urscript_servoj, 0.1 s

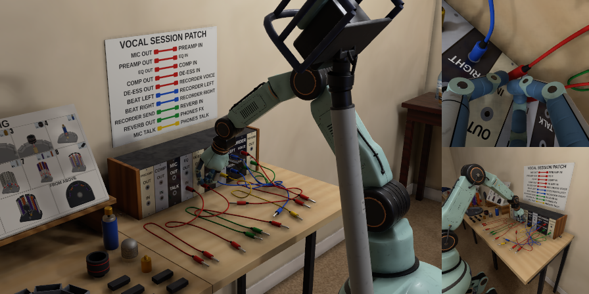R joints -3 19 99 -7 23 -95, 594 27 68, 46 -1 -89, -21 97 -12, 5, tips 0 -18 147, -1 -2 139, -5 10 147. Torso joints 131. Base. Camera -597 1187 782, 65 -68 -33, -72 -69 0
servoj([-0.0602, 0.3277, 1.7217, -0.1174, 0.4079, -1.6547])
rq_move(245)
set_thumb([0.000, -0.018, 0.147])
set_index([-0.001, -0.002, 0.139])
set_middle([-0.005, 0.010, 0.147])
set_torso([0.131])
set_base([0.000, 0.000, 0.0000])

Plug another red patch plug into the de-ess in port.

servoj([-0.0631, 0.3174, 1.7603, -0.1303, 0.3820, -1.6401])
rq_move(217)
set_thumb([0.000, -0.019, 0.147])
set_index([0.015, 0.009, 0.146])
set_middle([-0.017, 0.011, 0.147])
